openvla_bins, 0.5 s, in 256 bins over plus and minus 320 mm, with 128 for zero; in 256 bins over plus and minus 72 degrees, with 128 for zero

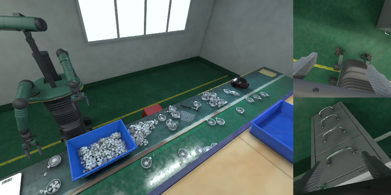R -1061 554 1254, 26 95 18, 94 -29 19, 87. L -642 87 1301, -4 76 64, -85 32 -42, 110. Base. Camera 1432, 4 -77 -64

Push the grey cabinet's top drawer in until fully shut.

128 127 128 128 128 128 255 128 128 128 128 128 128 255 128 128 128
